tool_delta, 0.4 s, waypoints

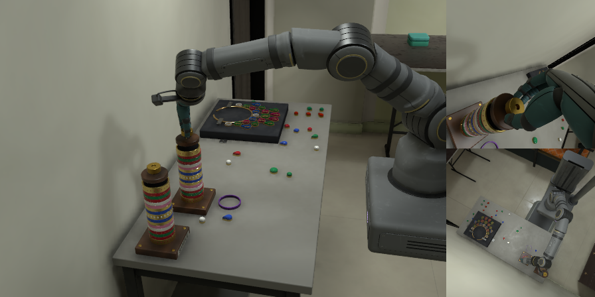R -110 493 1009, 0 100 0, -18 0 98, 27, tips 12 19 105, 18 58 105, 4 59 105. Base. Camera 709, -2 48 88, 100 4 0

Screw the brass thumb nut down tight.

R498498502500500389511t501495500i500506500m500506500 B500500500
